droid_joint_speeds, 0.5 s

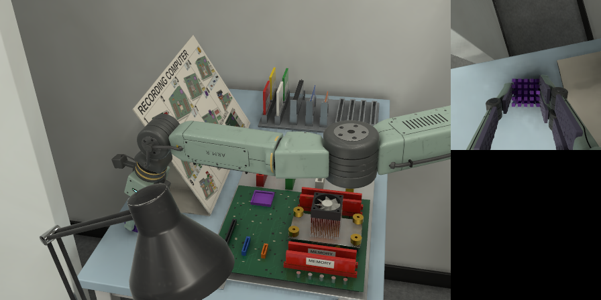R joints -37 89 91 46 89 66 4, 984 155 29, 37 -7 -93, -21 -98 0, 39. Torso joints 620. Base. Camera 509 1024 809, 24 -81 -54, -97 -25 -5

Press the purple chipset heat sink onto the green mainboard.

[-0.06, 0.06, -0.04, 0.08, -0.04, 0.07, 0.06, 0.78, 0.000, 0.000, 0.000, 0.000]
